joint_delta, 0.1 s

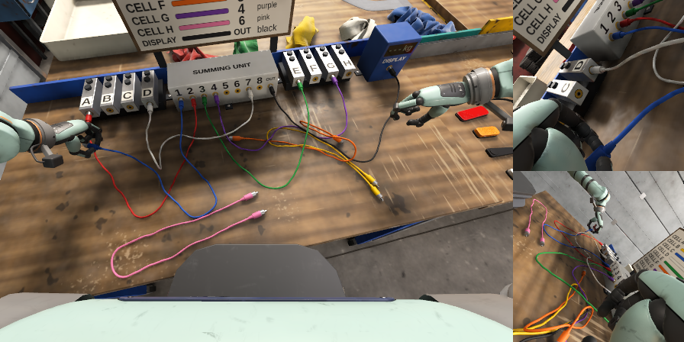R joints 38 87 -41 96 164 -73 -62, 428 -319 145, 4 29 -96, 14 94 29, 14, tips 14 21 91, 14 58 92, 5 36 62. L joints -4 69 5 119 81 -70 32, 405 401 69, 0 0 -100, -97 22 0, 2, tips 15 -28 89, 15 -48 92, 6 -38 53. Torso joints 270. Base. Head 0 57. Camera 106 1 528, 46 0 -89, 0 -100 0

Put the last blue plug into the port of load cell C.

R502496498494500496501501t500500500i500500500m500500499 L506500495498499498502498t503482490i505518487m500500500 B494508472
